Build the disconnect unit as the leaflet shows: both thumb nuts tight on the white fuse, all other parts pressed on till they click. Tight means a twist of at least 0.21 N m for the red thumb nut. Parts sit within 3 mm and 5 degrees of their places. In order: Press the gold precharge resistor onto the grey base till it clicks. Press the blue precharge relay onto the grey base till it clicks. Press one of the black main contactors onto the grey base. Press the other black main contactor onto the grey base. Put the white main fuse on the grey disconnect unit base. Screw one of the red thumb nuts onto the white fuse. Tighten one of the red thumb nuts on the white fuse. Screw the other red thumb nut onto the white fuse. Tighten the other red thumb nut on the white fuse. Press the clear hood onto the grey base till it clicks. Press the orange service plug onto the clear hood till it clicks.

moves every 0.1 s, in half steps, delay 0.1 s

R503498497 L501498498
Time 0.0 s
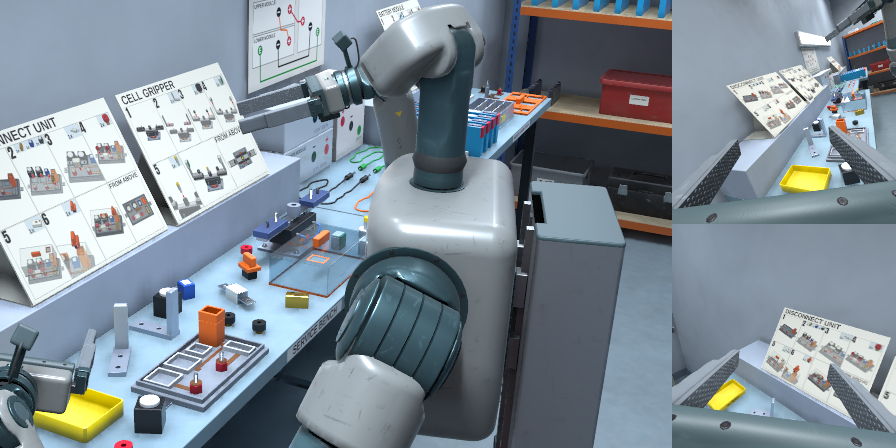C521 R461604652405529488488503599128e546663683 L406648534489507599598518510128e467699432

B498497500
B492489500
B483479500
R510498506 B476469500
B469460500
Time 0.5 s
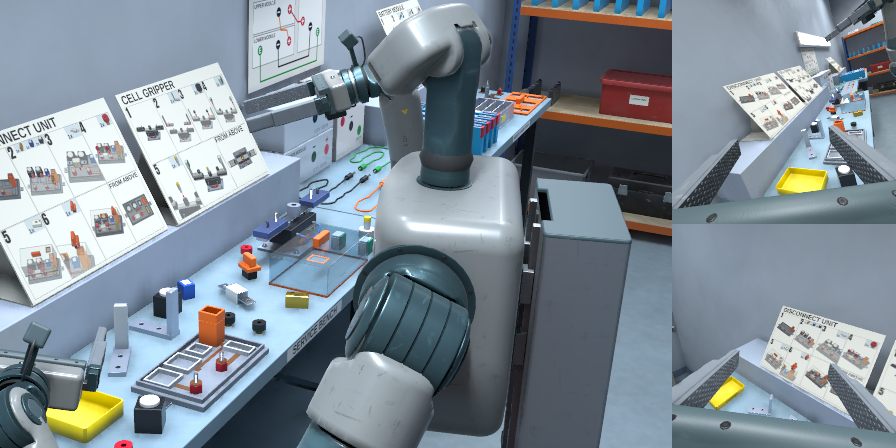C521 R466604656405530488488503599128e550663687 L411648538489507599598517510128e471699436

B465454501
B462450501
B461450500
B462451500
B466455500
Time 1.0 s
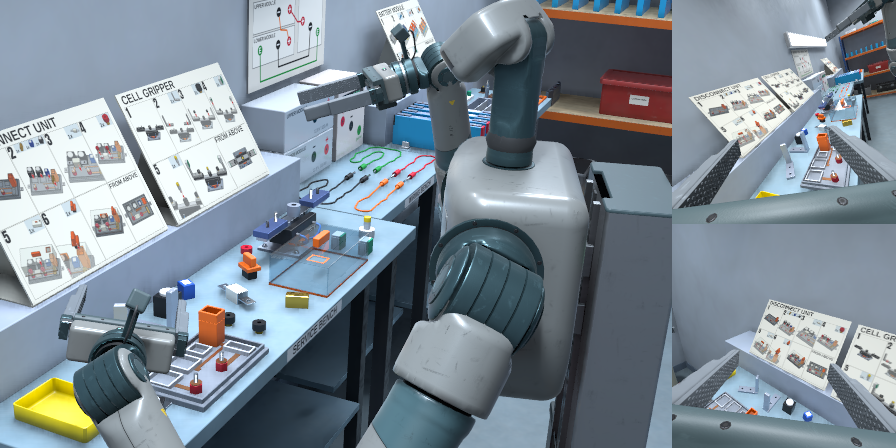C521 R492604682405529488488503599128e577663713 L437648563489507599598518510128e498699462

B470461500
B476469500
B484479500
B492490500
hold
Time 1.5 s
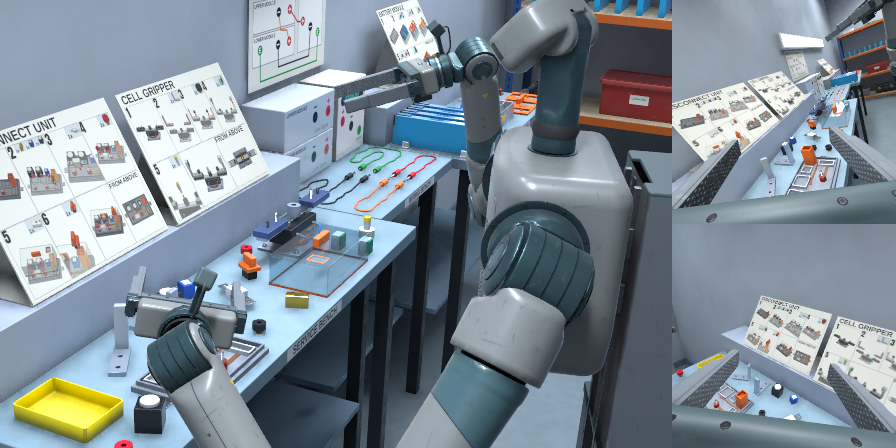C521 R506604695405529488488503599128e590662726 L451647576489507599598518510128e511699474

hold
hold
hold
hold
hold
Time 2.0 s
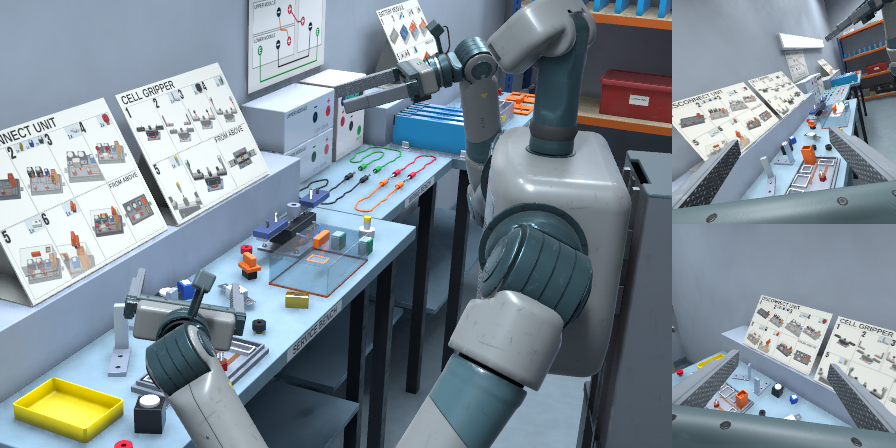C521 R505604694405529488488503599128e590663725 L450648575489507599598518510128e511699474

hold
hold
R493532498501502489460 L518498468
R486570502502502479460 L537498438
R476606504502502468460 L555498406
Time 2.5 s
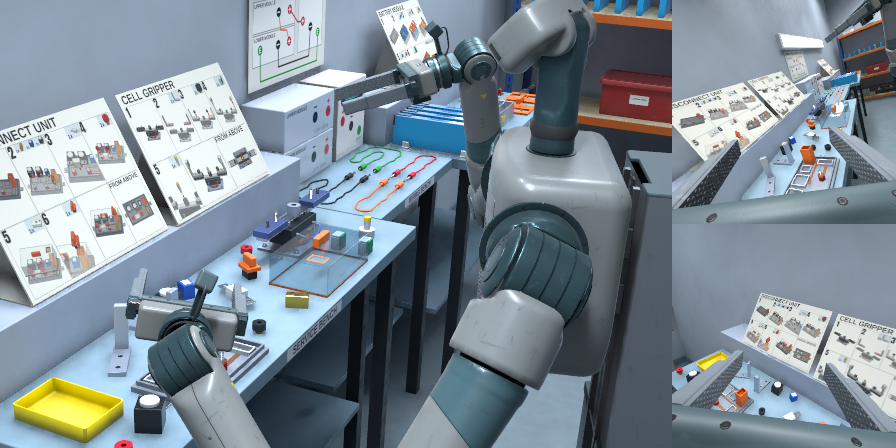C521 R504609694407534488489503599088e591663725 L452648571489507599598518510128e514699471

R472622504501504466460 L564498391
R470632504501504466460 L566498385
R472634504501504466500 L567498382e589494424
R473636501504506468500 L567498382
R473636501504506468500 L570500383
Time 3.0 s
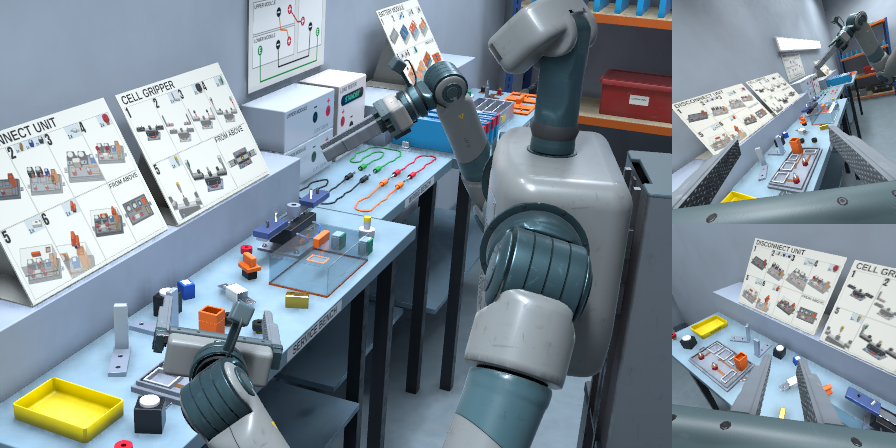C521 R498634695417554491492505600037e594669722 L465648549488507599598518510128e528698456

R473636501504506468500e517502493 L570500383
R474634503503506466500 L568498384
R474634503503506466500 L562498392
R474632505503506466500 L554498409
R474632505504506468500 L536498441
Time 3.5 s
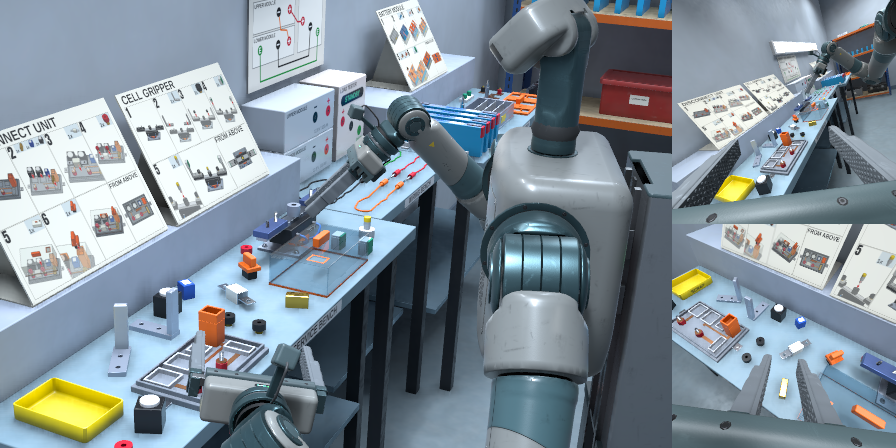C521 R491667696434575496497504600037e597670720 L480648523488507599598518510128e553695443

R475632507504506468500 L519498470
R479634506504506468500
R483630507504506468500
R490612503505506474500
R496588501503504481500
